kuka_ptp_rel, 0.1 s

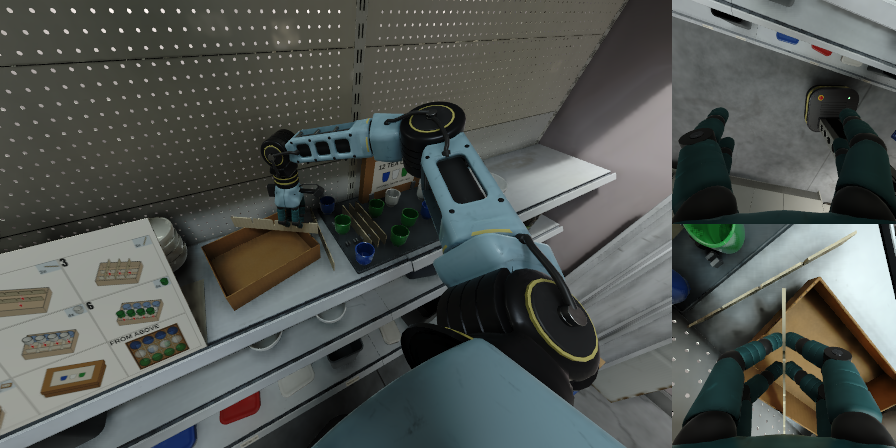R joints 111 44 -122 81 -72 76 79, 546 -282 104, 0 -1 -100, -67 75 -1, 0, tips 18 -7 130, 19 7 131, -19 7 130, -19 -7 130. L joints 128 104 -120 120 -93 101 -71, 342 441 124, 0 0 -100, 0 -100 0, 112, tips 19 66 131, 19 -66 131, -19 -66 131, -19 66 131. Torso joints 789. Base. Head -42 43. Camera 115 -54 544, 54 -49 -69, -67 -74 0

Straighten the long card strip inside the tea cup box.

R: PTP_REL {A1 0.49, A2 0.23, A3 0.35, A4 0.07, A5 0.17, A6 0.57, A7 -1.35}
